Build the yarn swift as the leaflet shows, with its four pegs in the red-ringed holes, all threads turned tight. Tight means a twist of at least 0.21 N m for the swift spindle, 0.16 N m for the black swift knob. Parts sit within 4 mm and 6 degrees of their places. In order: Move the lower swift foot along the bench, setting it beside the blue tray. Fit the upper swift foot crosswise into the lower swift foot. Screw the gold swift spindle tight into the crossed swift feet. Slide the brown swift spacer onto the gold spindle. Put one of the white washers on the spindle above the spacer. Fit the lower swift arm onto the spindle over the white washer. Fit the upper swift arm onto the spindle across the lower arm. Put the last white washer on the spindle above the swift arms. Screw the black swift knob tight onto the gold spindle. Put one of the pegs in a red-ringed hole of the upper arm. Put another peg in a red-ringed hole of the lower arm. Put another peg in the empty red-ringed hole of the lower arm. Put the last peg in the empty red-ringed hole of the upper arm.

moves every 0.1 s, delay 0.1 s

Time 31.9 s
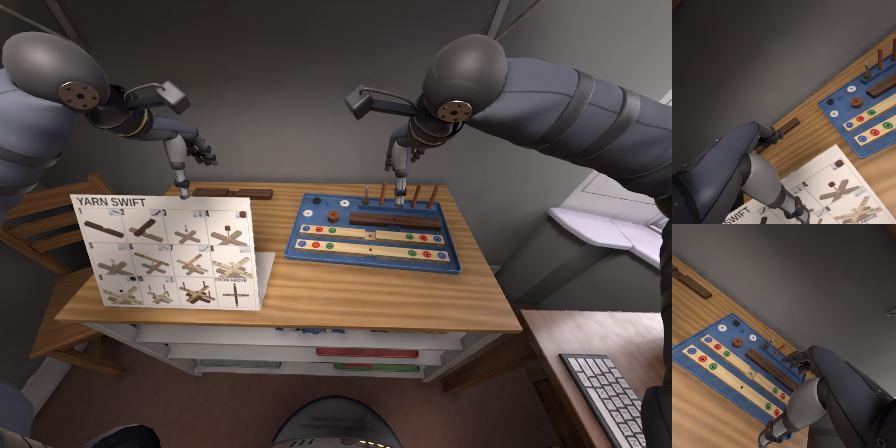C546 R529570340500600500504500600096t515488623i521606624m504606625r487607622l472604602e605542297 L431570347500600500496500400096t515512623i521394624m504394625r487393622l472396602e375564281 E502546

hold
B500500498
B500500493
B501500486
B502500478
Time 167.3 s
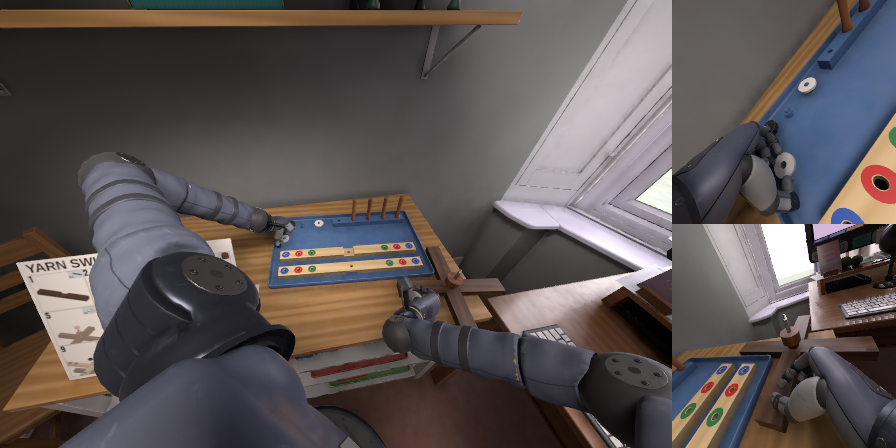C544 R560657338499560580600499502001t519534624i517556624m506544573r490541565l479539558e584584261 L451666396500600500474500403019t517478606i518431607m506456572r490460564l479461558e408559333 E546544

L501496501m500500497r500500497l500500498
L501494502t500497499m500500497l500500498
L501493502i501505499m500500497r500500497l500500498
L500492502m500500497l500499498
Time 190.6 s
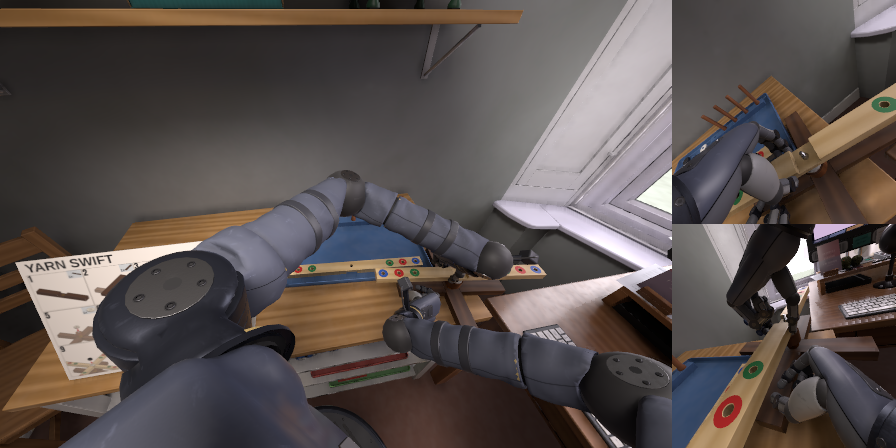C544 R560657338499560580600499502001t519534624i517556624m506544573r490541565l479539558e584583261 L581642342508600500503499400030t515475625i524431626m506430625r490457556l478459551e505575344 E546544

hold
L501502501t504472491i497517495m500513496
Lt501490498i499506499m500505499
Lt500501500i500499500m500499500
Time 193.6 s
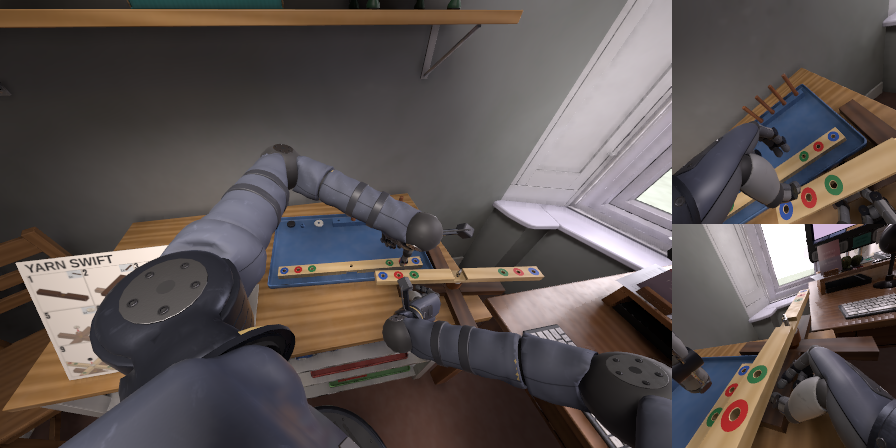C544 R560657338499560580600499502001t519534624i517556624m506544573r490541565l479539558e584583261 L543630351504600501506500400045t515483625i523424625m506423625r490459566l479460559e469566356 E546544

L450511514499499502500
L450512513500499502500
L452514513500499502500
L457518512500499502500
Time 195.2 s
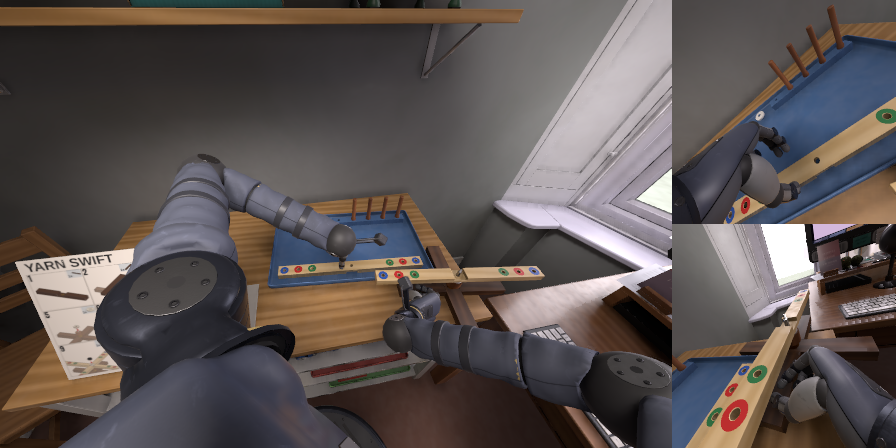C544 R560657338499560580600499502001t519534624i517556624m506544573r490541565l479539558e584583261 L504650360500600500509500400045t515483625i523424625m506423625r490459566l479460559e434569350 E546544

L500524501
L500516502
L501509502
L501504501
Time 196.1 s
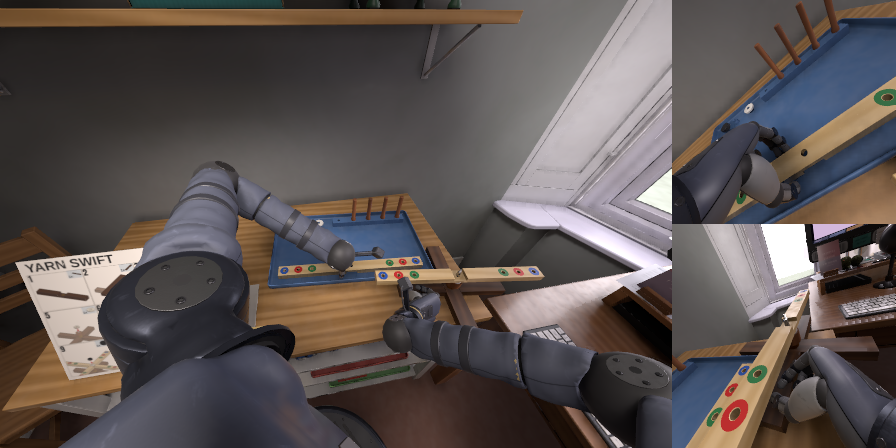C544 R560657338499560580600499502001t519534624i517556624m506544573r490541565l479539558e584583261 L504660360500600500509500400043t515482625i523424625m506424625r490459566l479460559e438573350 E546544

Lt500491500i500511500m500512500
Lt501486496i499504498m500505497r500500499
Lt503472490i499509496m499510494r500500497l500500498
Lt504460484i498514495m499514492
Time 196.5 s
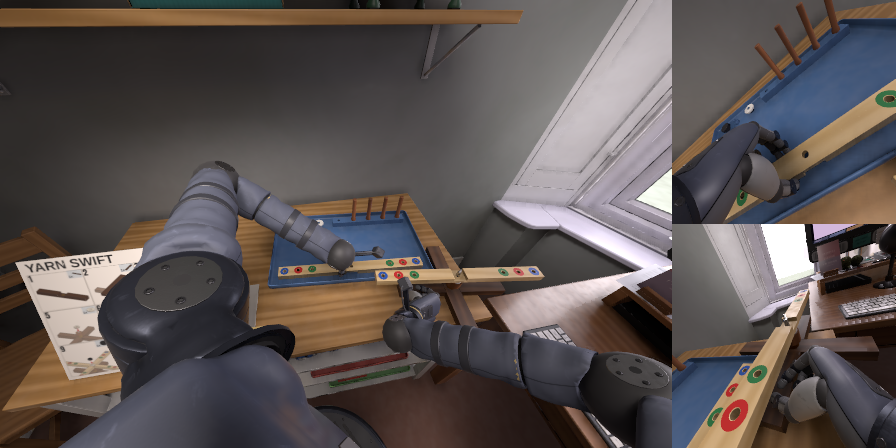C544 R560657338499560580600499502001t519534624i517556624m506544573r490541565l479539558e584583261 L504660360500600500509500400032t515479626i524432626m507432627r490459566l479460559e438573350 E546544

Lt504464486i498516495m499516493r500500497l501500497
L501500502i498518495m499519493r500500497
L501498502l501499498
L501494502r500500497l500500498
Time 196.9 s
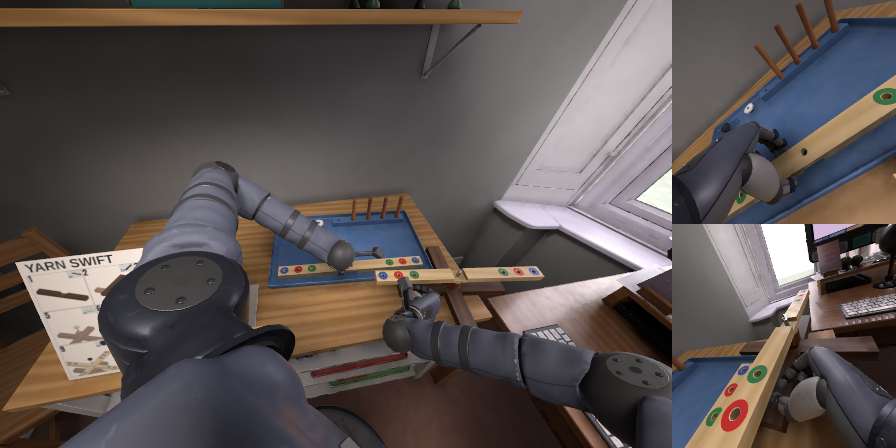C544 R560657338499560580600499502001t519534624i517556624m506544573r490541565l479539558e584583261 L504660360500600500509500400030t515475624i524430625m507430625r490460562l479460556e438573350 E546544

L501490501
L501487501m499518493r500499497l500500498
L501484501500500500500
L501483501r500499497l500499498
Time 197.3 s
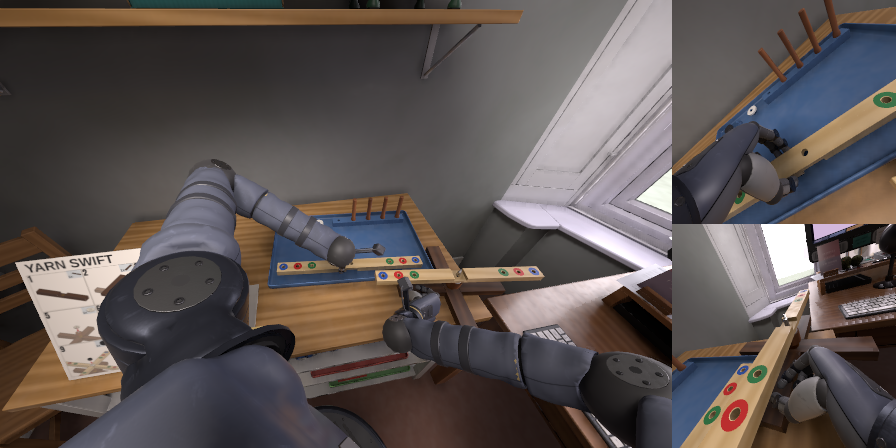C544 R560657338499560580600499502001t519534624i517556624m506544573r490541565l479539558e584583260 L504656360500600500509500400030t515475625i524430625m506430625r490459559l479460554e437571350 E546544

L501487501
L501492502
Lr500499499l500499499
hold
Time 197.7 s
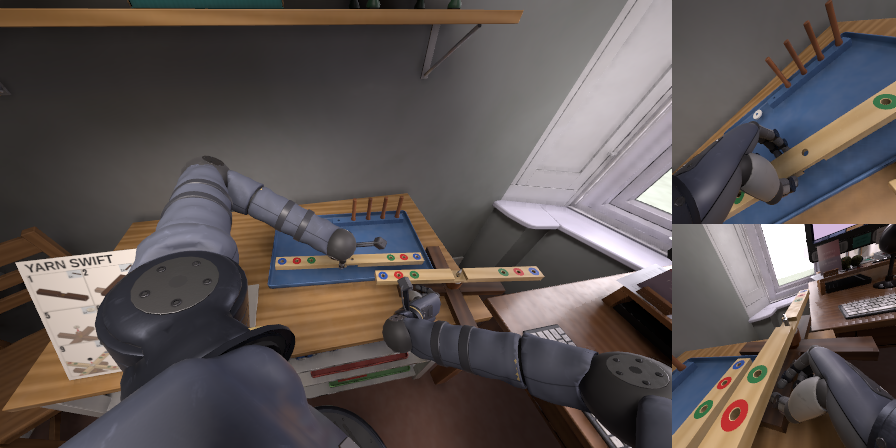C544 R560657338499560580600499502001t519534624i517556624m506544573r490541565l479539558e584583260 L504651360500600500509500400030t515475625i524430625m506430625r490459557l478459552e435570350 E546544

hold
L501500501
hold
hold
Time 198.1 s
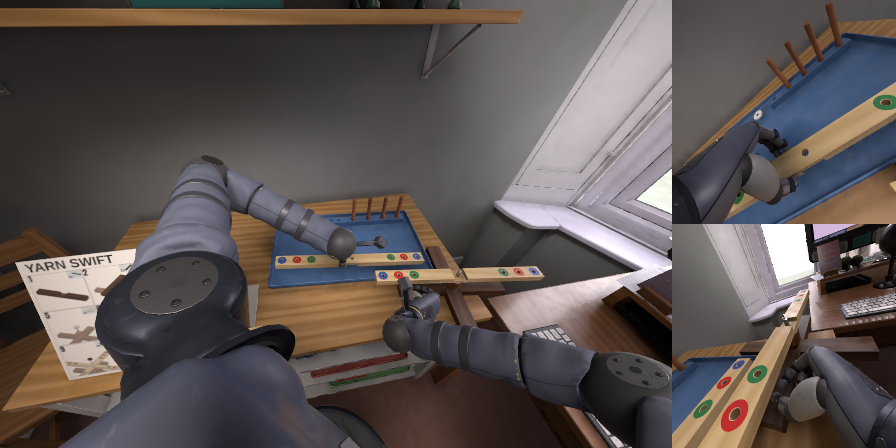C544 R560657338499560580600499502001t519534624i517556624m506544573r490541565l479539558e584583260 L504650360500600500509500400030t515475625i524430625m506430625r490458556l478458551e434570349 E546544

hold
L501497502
L501493502
L502486501500501500500
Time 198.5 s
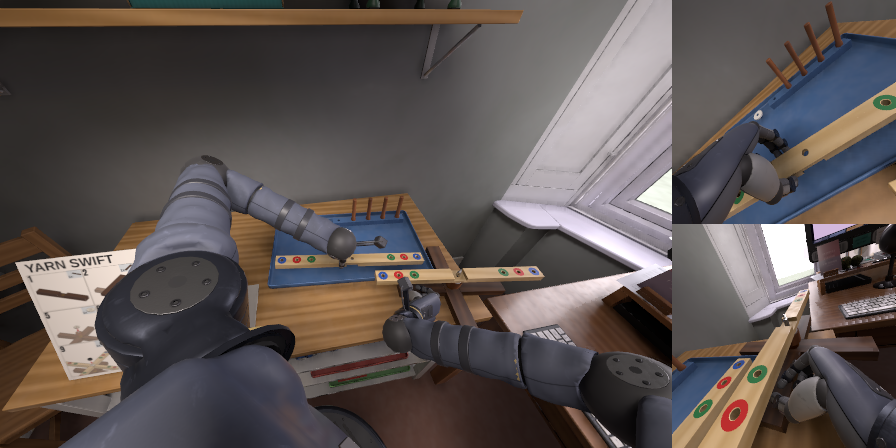C544 R560657338499560580600499502001t519534624i517556624m506544573r490541565l479539558e584583260 L504650360500600500509500400030t515475625i524430625m506430625r490458556l478458551e434569349 E546544

L504480501500502499500
L508473501500504499500e496489499
L512468500500506500500
L519464499500510500500
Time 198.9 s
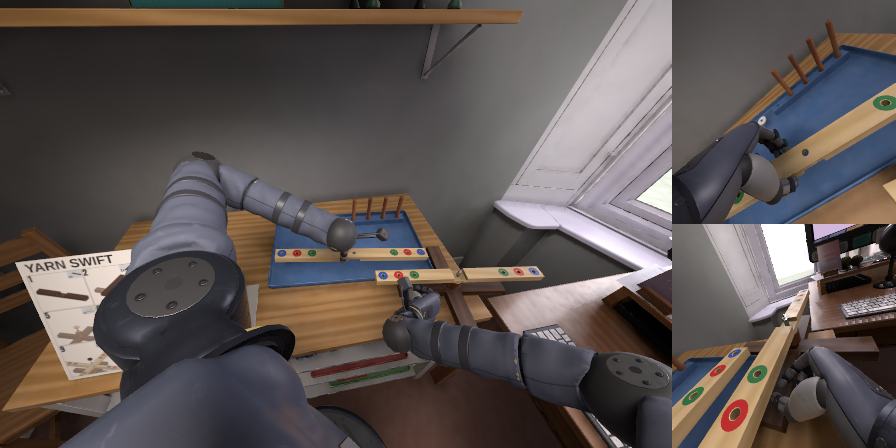C544 R560657338499560580600498502001t519534624i517556624m506544573r490541565l479539558e584583260 L506641360501600500506500400030t515475625i524430625m506430625r490458556l478458551e432566349 E546544

L525463499500514499500
L529467499500516499500
L531472499499516499500
L532476499499517499500
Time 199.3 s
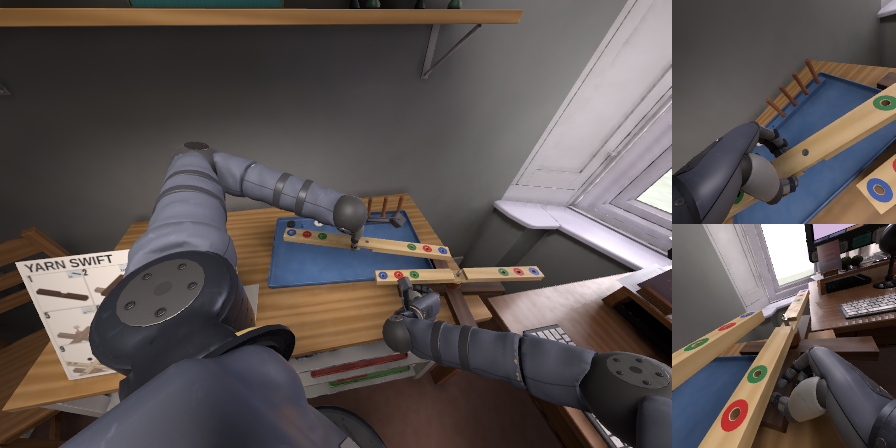C544 R560657338499560580600499502001t519534624i517556624m506544573r490541565l479539558e584583261 L515626358501600500487500401030t515475625i524430625m506430625r490458556l478458551e434562350 E546544

L531479499500517499500
Re498506499 L531483498500517498500e513491504
L530485499499516498500
L530487499499517499500
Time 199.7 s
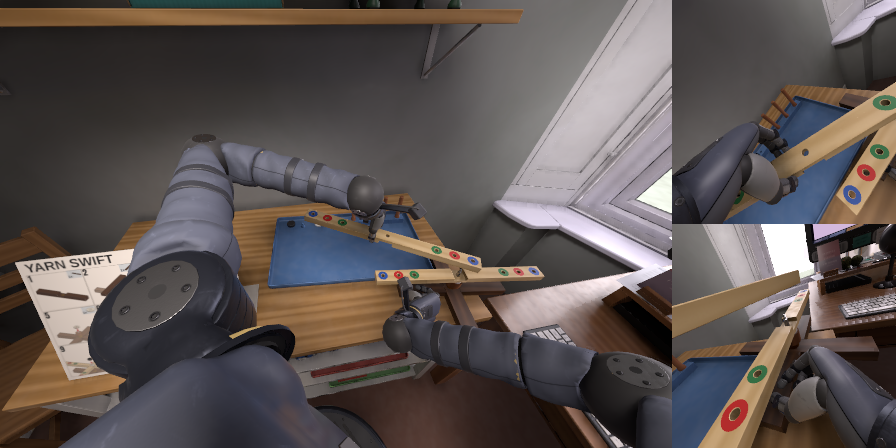C544 R560657338499560580600499502001t519534624i517556624m506544573r490541565l479539558e584583260 L529616357502600500463500407030t515475625i524430625m506430625r490458556l478458551e439559352 E546544

L531489499500517499500
L531491499500516499500
L531493499499516499500
L531494499499517498500
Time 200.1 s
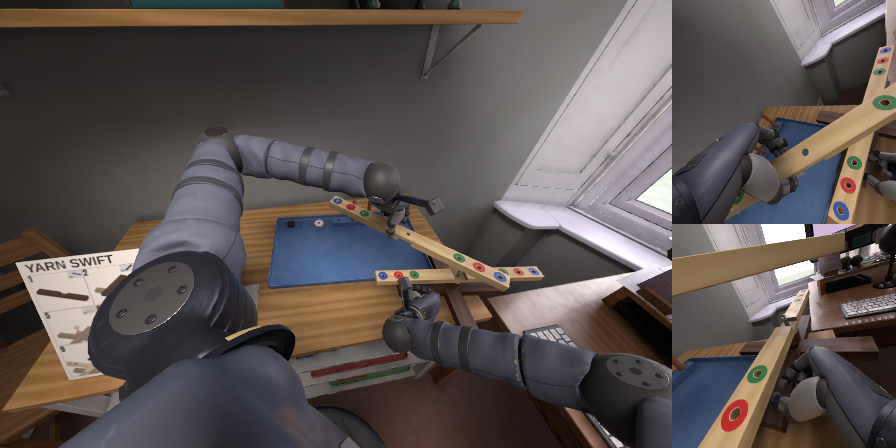C544 R560657338499560580600499502001t519534624i517556624m506544573r490541565l479539558e584584260 L541611356502600499441500419030t515475625i524430625m506430625r490458556l478458551e446557354 E546544

L531496499499517498500
L530498498499516499500
L531499498499516499500e522496502
L531501499499517499500
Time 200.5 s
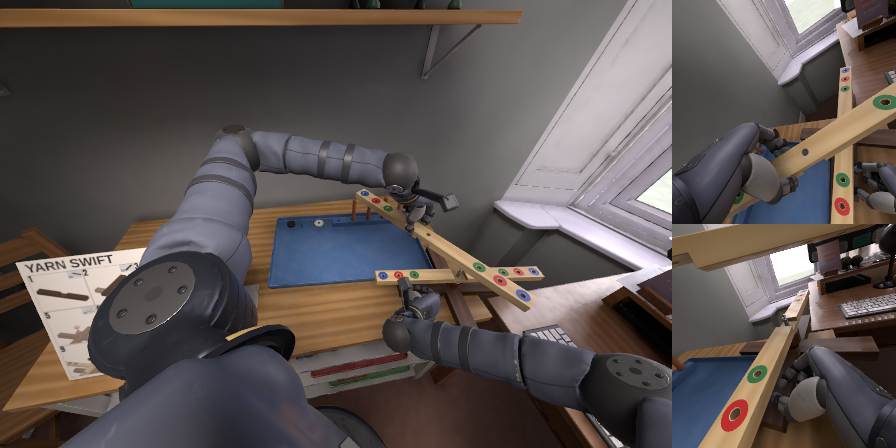C544 R560657338499560580600499502001t519534624i517556624m506544573r490541565l479539558e584584260 L555609354503600497423500436030t515475625i524430625m506430625r490458556l478458551e454557355 E546544

L531503500499517499500
L531506499499517499500
L530509498499516499500
L530511498499516499500
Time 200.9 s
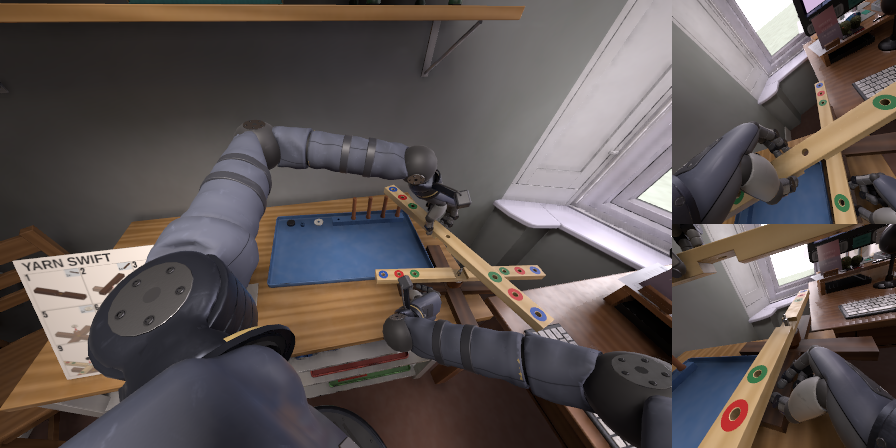C544 R560656338499560580600499502001t519534624i517556624m506544573r490541565l479539558e585583260 L568609353503600495409500458030t515475625i524430625m506430625r490458556l478458551e464555356 E546544

L531514499499517499500
L531521499499517499500t502465486i498519494r499499499
L529527499499516499500
L524531500499513500500e526517494
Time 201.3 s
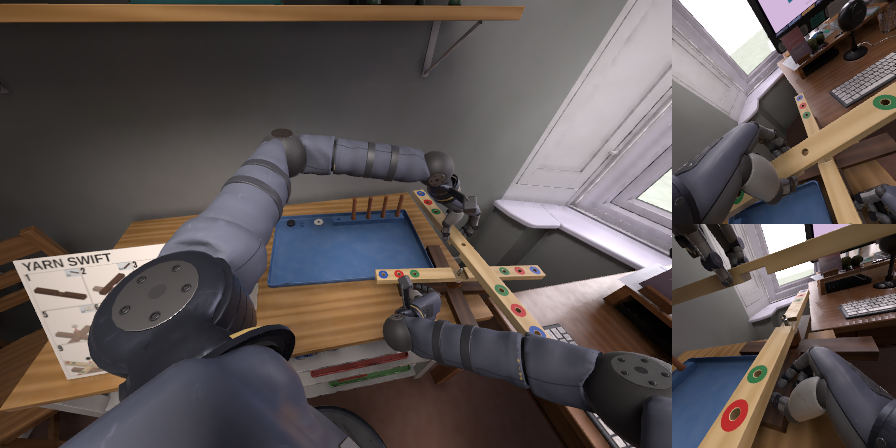C544 R560656338499560580600499502001t519534624i517556624m506544573r490541565l479539558e585583260 L581615352502600493402501482030t515475625i524430625m506430625r490458556l478458551e476560355 E546544

L517533500499509500500e521515495
L510530500500505499500e513515496
L505526501500503500500
L503515503
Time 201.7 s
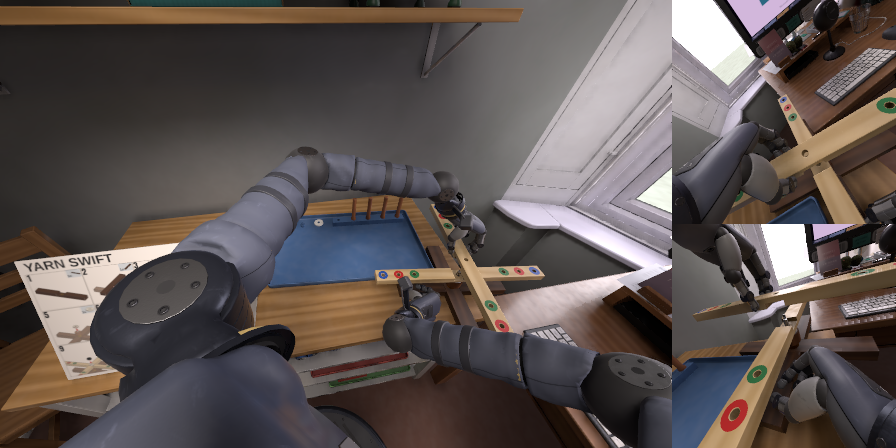C544 R560657338499560580600499502001t519534624i517556624m506544573r490541565l479539558e584583260 L588629351501600492400500496030t514475624i524430625m506430625r490457556l478458551e485568353 E546544

L501512501
L501505501t505465486
hold
hold
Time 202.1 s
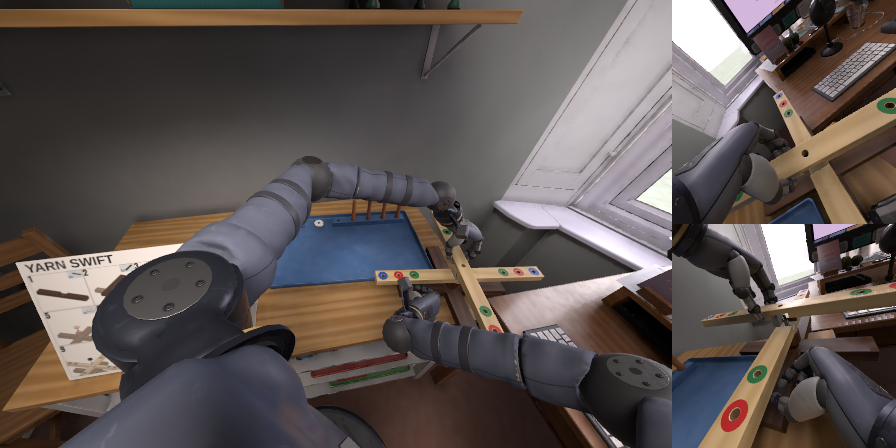C544 R560657338499560580600499502001t519534624i517556624m506544573r490541565l479539558e584584260 L589635351501600492400501498030t514475624i524430625m506430625r490457556l478458551e487571352 E546544

hold
hold
L501502502
L501503502499499500500
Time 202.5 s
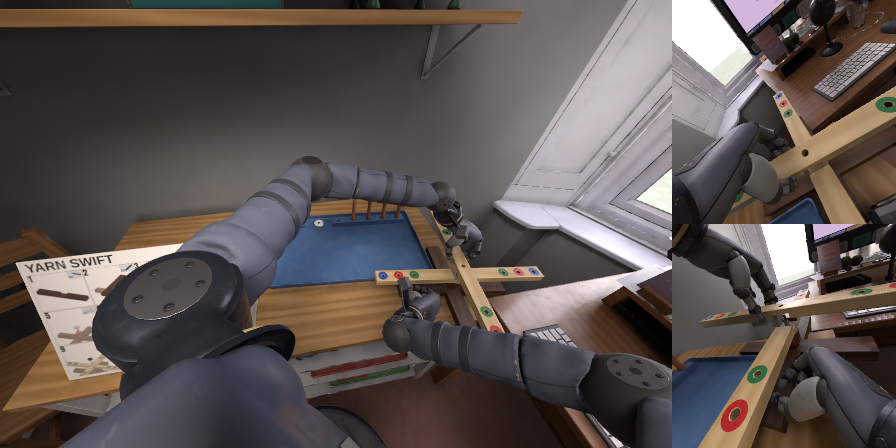C544 R560657338499560580600499502001t519534624i517556624m506544573r490541565l479539558e584584260 L589635351501600492400501498030t514475624i524430625m506430625r490457556l478458551e487571352 E546544

L500504501
L500504501499499500500
L500504501499498500500
L501505501
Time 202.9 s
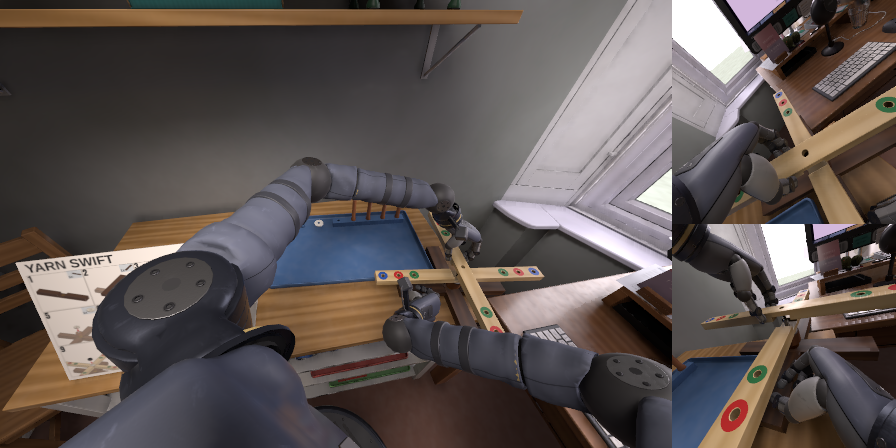C544 R560657338499560580600499502001t519534624i517556624m506544573r490541565l479539558e584584260 L589636351501600491400501496030t514475624i524430625m506430625r490457556l478458551e486572352 E546544

L501505501500499500500
L501506501500499500500
L500507501
L500508502
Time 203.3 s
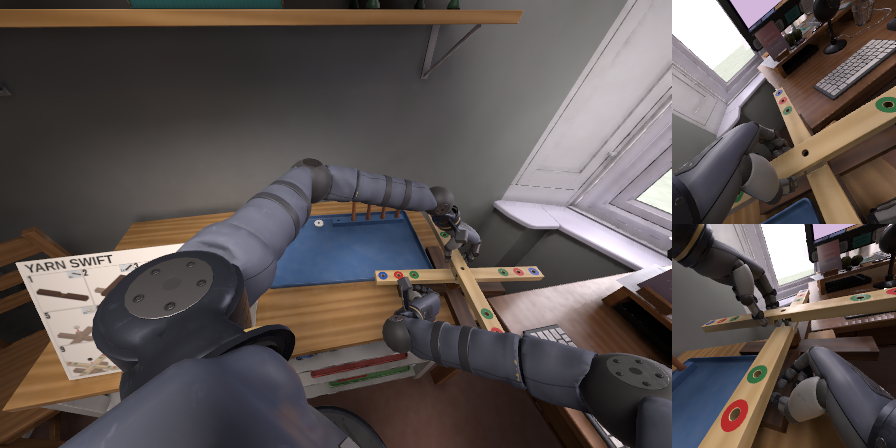C544 R560657338499560580600499502001t519534624i517556624m506544573r490541565l479539558e584584260 L589638351501600492400501494030t514475624i524430625m506430625r490457556l478458551e487573352 E546544

L501508502
L501508501t506465486i497519494
L501506501
L500505501
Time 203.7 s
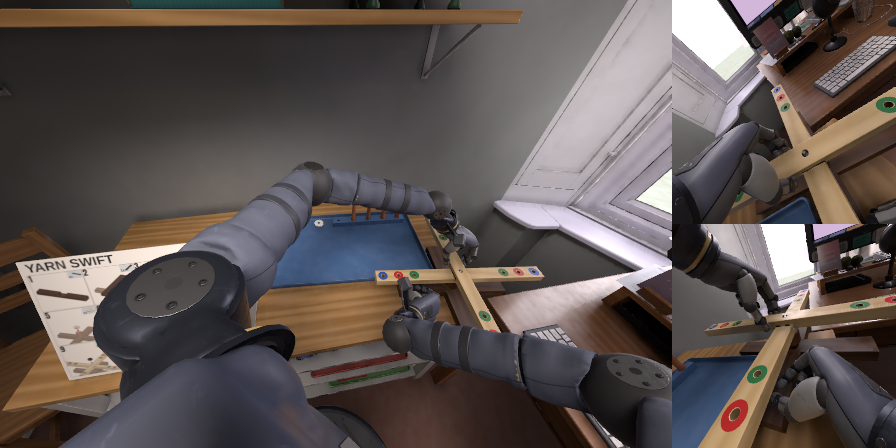C544 R560657338499560580600499502001t519534624i517556624m506544573r490541565l479539558e584584260 L589641351501600492400501494030t514475624i524430625m506430625r490457556l478458551e487574352 E546544

hold
hold
hold
hold
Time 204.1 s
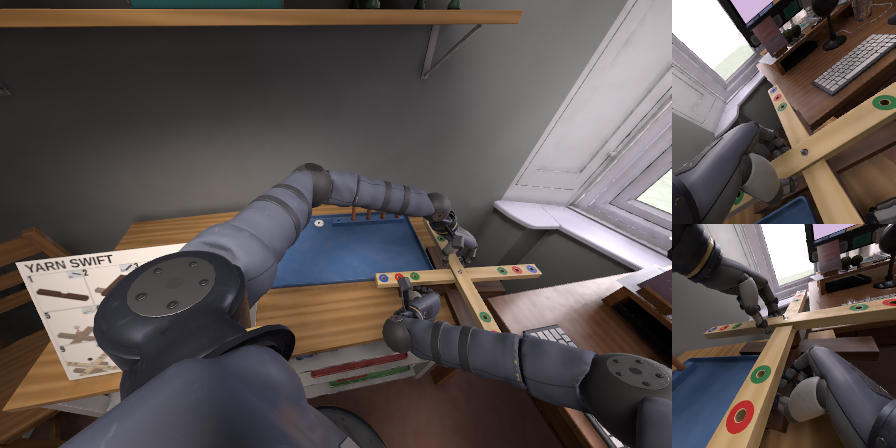C544 R560657338499560580600499502001t519534624i517556624m506544573r490541565l479539558e584584260 L589642351501600492400501494030t515475625i523430625m506430625r490457556l478458551e487575352 E546544

hold
L501502502
L501504502
L501506502499500501500
L501505502
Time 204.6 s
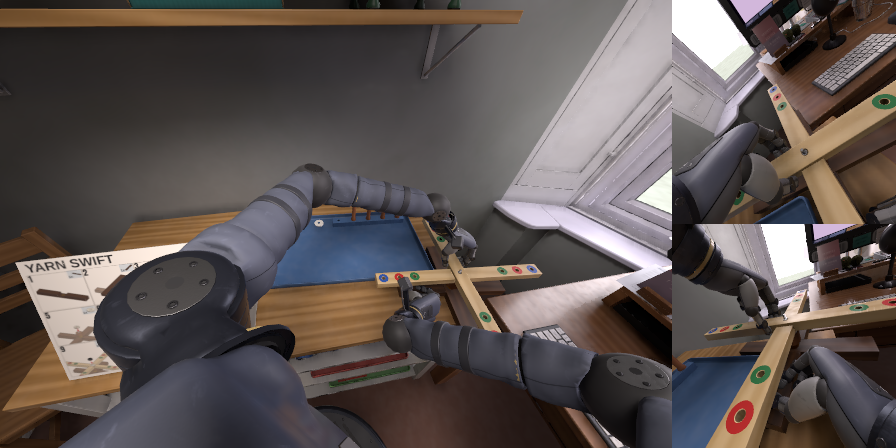C544 R560657338499560580600499502001t519534624i517556624m506544573r490541565l479539558e584584260 L589643351501600491400501494030t516475625i523430625m506431625r490457556l478458551e487575352 E546544

hold
L501502501500501500500t502473491i499514496m500513495
L501502501t501490498i500505499m500505499
L501502501500500500500t500501500i500499500m500499500
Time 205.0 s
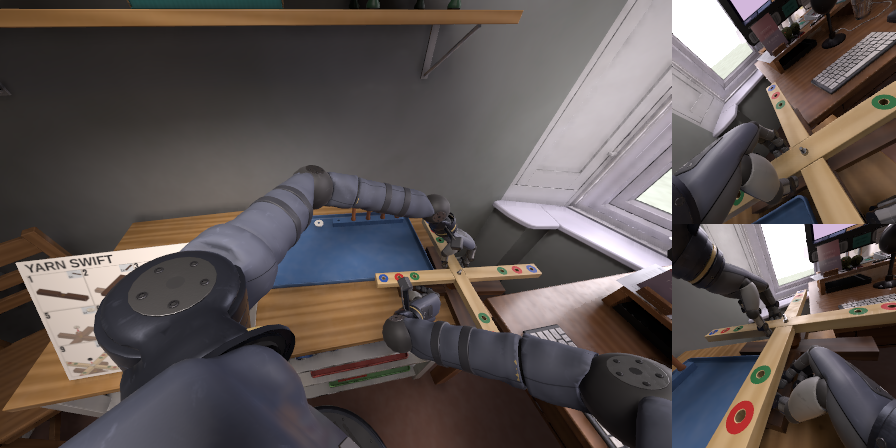C544 R560657338499560580600499502001t519534624i517556624m506544573r490541565l479539558e584584260 L589644351501600491400500495030t516475625i523430625m506431625r490457556l478458551e488576351 E546544

Lt500502500i500498500m500498500
Lt500502500i500497500m500497500
Lt500503500i500496500m500496500
Lt500508499i500493500m500493500r500502504l501502502
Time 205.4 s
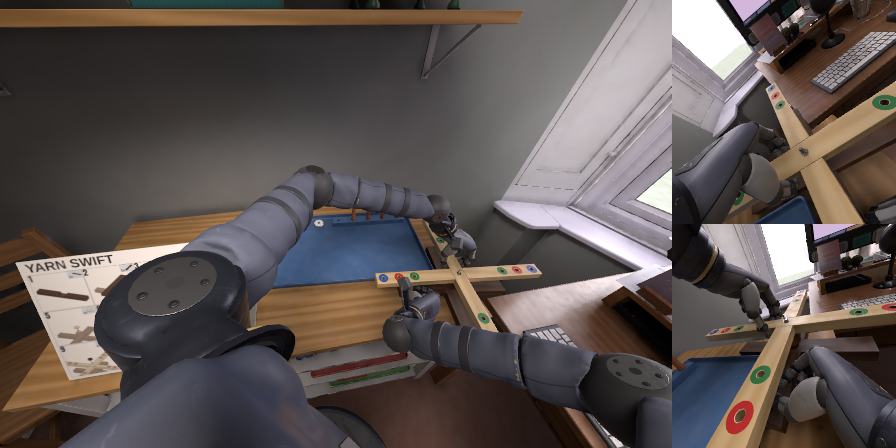C544 R560657338499560580600499502001t519534624i517556624m506544573r490541565l479539558e584584260 L589644351501600491400500495035t515478625i523428625m506428625r490457556l478458551e488576351 E546544

Lt500505500i500496500m500496500r500501504l500501503
L501501502i500499500r500502507l501502506
hold
Lt500499500r500500504l500500503
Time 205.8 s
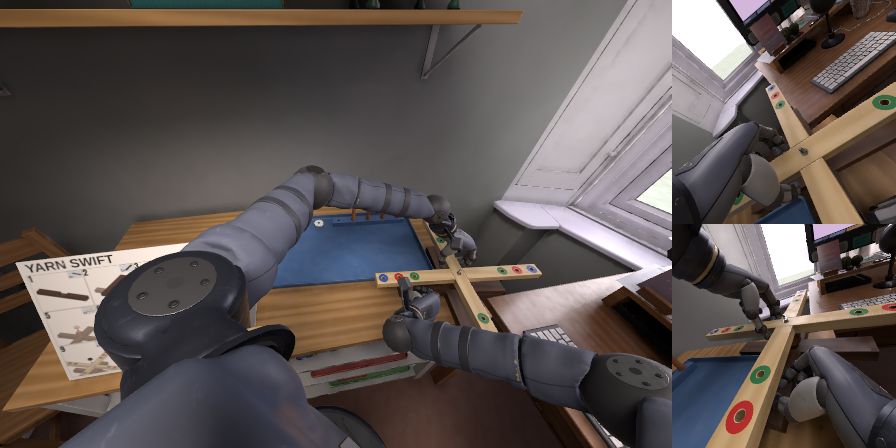C544 R560657338499560580600499502001t519534624i517556624m506544573r490541565l479539558e584584260 L589644351501600491400500495047t515484625i523423625m506423625r490459560l478460554e488576351 E546544

Lr500500502l500500502
Lr500500502
hold
Li501500500r500500502l501500501
L501500501
L501494501
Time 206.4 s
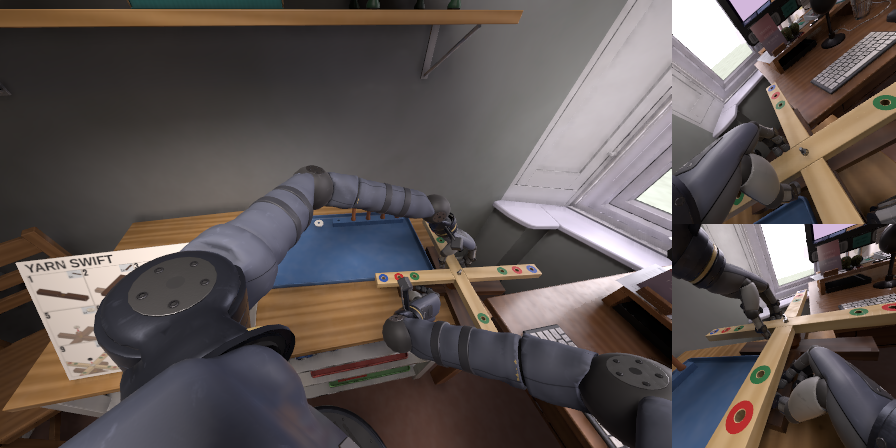C544 R560657338499560580600499502001t519534624i517556624m506544573r490541565l479539558e584584260 L589644351501600491400500495045t515483625i524423625m506423625r490459566l479461559e488576351 E546544

L500487502
L500484502e498488503
L501485502
L501492501
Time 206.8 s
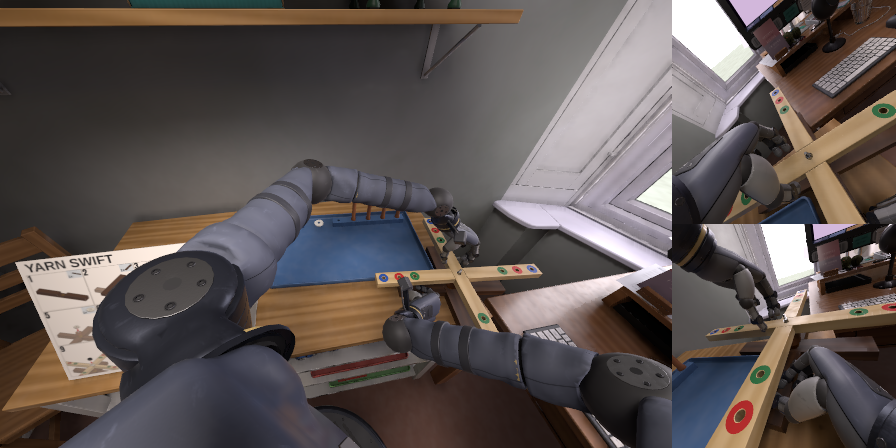C544 R560657338499560580600499502001t519534624i517556624m506544573r490541565l479539558e584583260 L589638351501600492400500495045t515483625i524423625m506423625r490459566l479461559e487573352 E546544

L501498502
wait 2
L501502501
Lt500503500i499496501m500505498
Lt500511501i497486502m499520487
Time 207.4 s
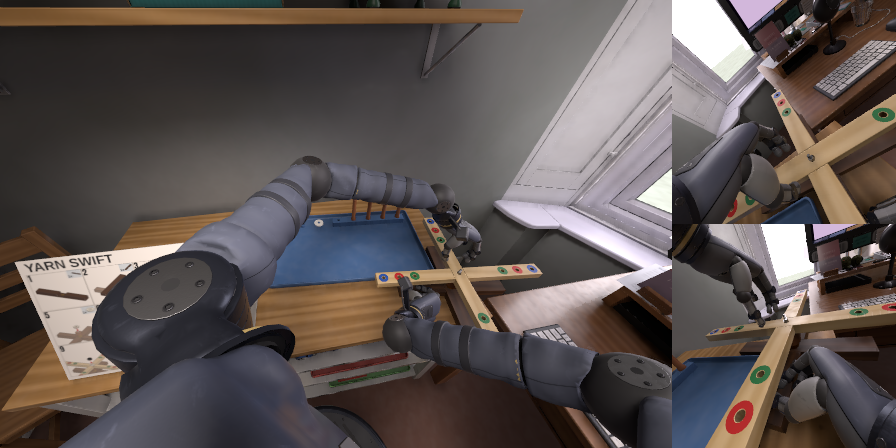C544 R560657338499560580600499502001t519534624i517556624m506544573r490541565l479539558e584583260 L589636351501600491400500495045t515483625i524423625m506423625r490459566l479461559e487571352 E546544

Lt500521500i494477500m499528471
Lt500523499i493479498m500527458
Lt500518497i494485496m501513464
Lt500510498m501502482
